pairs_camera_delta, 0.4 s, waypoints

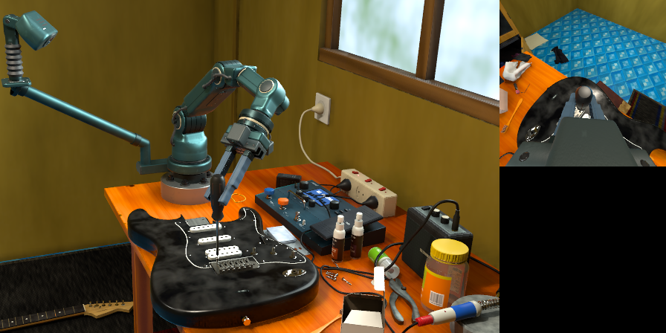R -59 54 1176, -43 85 -29, -80 -22 55, 23. Camera 1359, 3 -94 -34

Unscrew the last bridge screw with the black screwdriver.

position x=+0 y=+8 z=+3 rotation rx=+0.0 ry=-0.9 rz=-0.4 grip=-23
